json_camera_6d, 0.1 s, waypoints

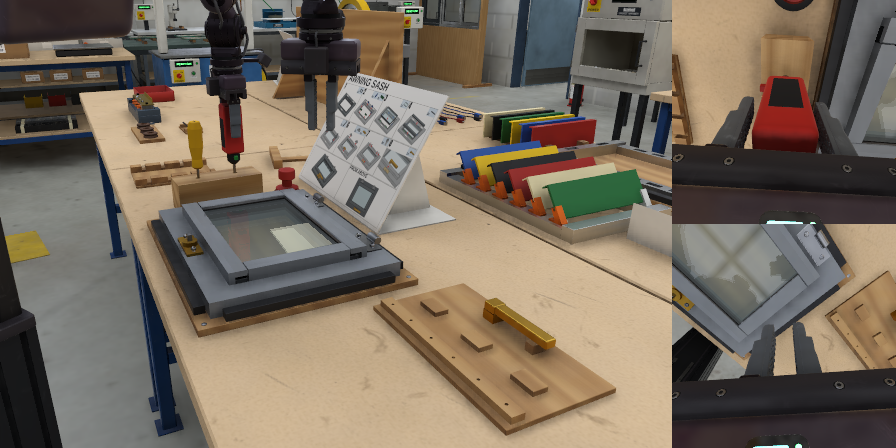R -22 -157 884, 0 92 38, 99 7 -16, 17. L -232 -210 1278, 0 93 37, 44 34 -83, 58. Base. Camera 452, 0 -93 -37
{"right": {"position": [-0.022, -0.157, 0.884], "rotation": [0.171, -0.375, 0.911, 0.985, 0.066, -0.158], "gripper": 0.017}, "left": {"position": [-0.232, -0.210, 1.278], "rotation": [0.899, -0.162, 0.407, 0.438, 0.338, -0.833], "gripper": 0.058}, "base": [0.000, 0.000, 0.000]}

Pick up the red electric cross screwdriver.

{"right": {"position": [-0.022, -0.156, 0.884], "rotation": [0.171, -0.376, 0.911, 0.985, 0.066, -0.157], "gripper": 0.017}, "left": {"position": [-0.232, -0.210, 1.278], "rotation": [0.897, -0.164, 0.411, 0.442, 0.336, -0.831], "gripper": 0.058}, "base": [0.000, 0.000, 0.000]}
